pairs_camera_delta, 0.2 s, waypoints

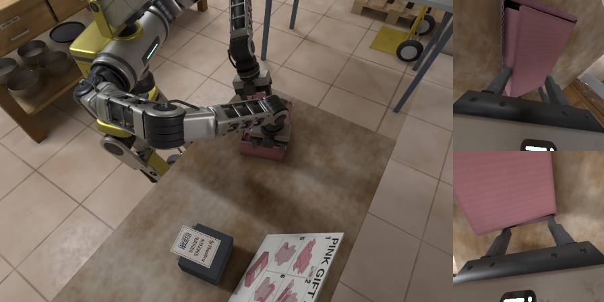R 134 -14 926, 6 44 89, 97 17 -15, 76. L 111 -144 957, 32 72 61, 90 -3 -43, 71. Base. Camera 846, -2 -57 -82

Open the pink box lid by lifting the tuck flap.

R: position x=-1 y=+6 z=+6 rotation rx=+2.6 ry=+0.2 rz=-0.8 grip=+1 | L: position x=+8 y=-3 z=-8 rotation rx=-2.3 ry=-1.2 rz=+2.1 grip=-1 | base forward=+0 left=+0 turn_left=+0.0
